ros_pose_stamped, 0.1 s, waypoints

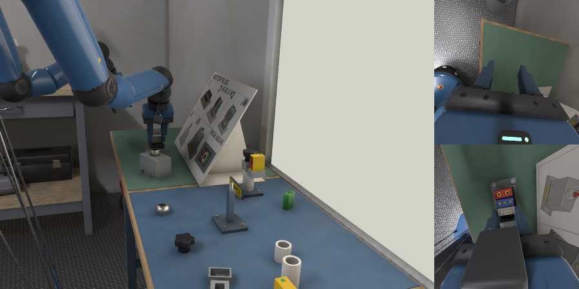R 552 103 57, 15 34 -93, 92 -40 0, 35. L 554 345 125, 42 12 -90, 84 -42 34, 52. Base. Camera -126 -941 410, 65 71 -29, 74 -67 3
right_pose: {position: {x: 0.5520, y: 0.1033, z: 0.0574}, orientation: {x: -0.821, y: -0.540, z: -0.156, w: 0.102}}
right_gripper: {position: 0.0348}
left_pose: {position: {x: 0.5543, y: 0.3447, z: 0.1246}, orientation: {x: 0.814, y: 0.536, z: 0.212, w: 0.068}}
left_gripper: {position: 0.0517}
base: {forward: 0.0000, left: 0.0000, turn_left: 0.000}

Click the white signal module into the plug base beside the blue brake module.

right_pose: {position: {x: 0.5524, y: 0.1025, z: 0.0570}, orientation: {x: -0.821, y: -0.540, z: -0.156, w: 0.102}}
right_gripper: {position: 0.0504}
left_pose: {position: {x: 0.5548, y: 0.3438, z: 0.1243}, orientation: {x: 0.814, y: 0.536, z: 0.211, w: 0.067}}
base: {forward: -0.0002, left: -0.0002, turn_left: -0.001}
